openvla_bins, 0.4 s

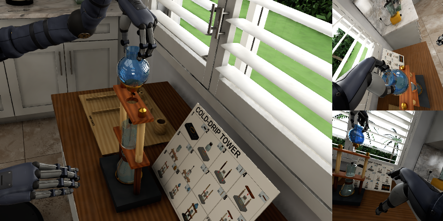R -251 160 666, 40 38 83, 88 -43 -22, 96, tips 15 -12 123, 21 106 124, 4 106 125, -13 107 122, -28 104 102. L -82 -154 794, -11 83 54, -78 -41 47, 39, tips 15 -18 125, 24 -71 126, 6 -71 125, -10 -43 56, -22 -42 51. Base. Camera 1562, 10 -83 -55

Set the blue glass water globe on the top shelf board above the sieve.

128 128 128 128 128 128 255 128 128 128 128 128 128 128 128 128 128 128 128 128 128 128 127 137 133 128 128 128 63 128 128 128 128 128 128 128 128 128 128 128 128 128 128 128 128 128 128
